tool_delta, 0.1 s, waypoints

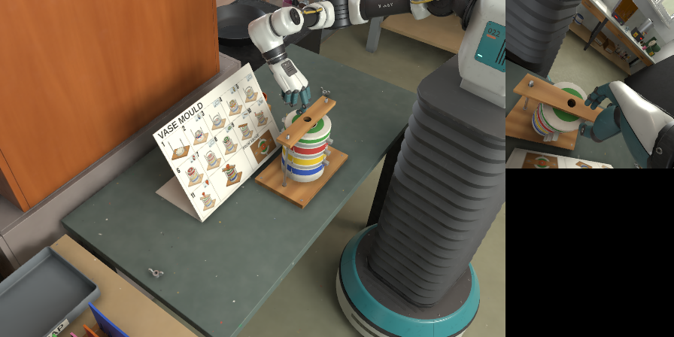R 120 881 1093, 1 100 -2, 69 -3 -73, 36, tips 15 22 124, 23 73 125, 6 73 125, -10 40 65, -21 39 59. Base. Camera 1148, 0 72 69, 100 0 0

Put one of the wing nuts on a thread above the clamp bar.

R464465509496498522498t501505499i500496499m500495499r500500500l500500500 B500500500
